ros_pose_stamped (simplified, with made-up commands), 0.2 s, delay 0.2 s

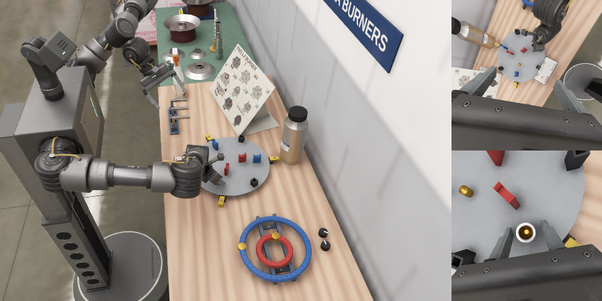R 577 -25 942, 43 25 -87, 50 -86 1, 54. L 419 89 1328, 45 -22 -87, -88 -25 -40, 110. Base. Camera 459 -1024 2138, 11 70 -71, 99 -16 -1
right_pose: {position: {x: 0.5767, y: -0.0252, z: 0.9425}, orientation: {x: -0.932, y: -0.253, z: -0.250, w: 0.065}}
right_gripper: {position: 0.0538}
left_pose: {position: {x: 0.4188, y: 0.0886, z: 1.3276}, orientation: {x: -0.750, y: 0.609, z: -0.252, w: 0.060}}
left_gripper: {position: 0.1100}
base: {forward: 0.0000, left: 0.0000, turn_left: 0.000}

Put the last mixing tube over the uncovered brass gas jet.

right_pose: {position: {x: 0.5631, y: -0.0393, z: 0.9731}, orientation: {x: -0.938, y: -0.236, z: -0.246, w: 0.063}}
left_pose: {position: {x: 0.4187, y: 0.0884, z: 1.3277}, orientation: {x: -0.750, y: 0.609, z: -0.252, w: 0.060}}
base: {forward: -0.0001, left: 0.0000, turn_left: 0.000}
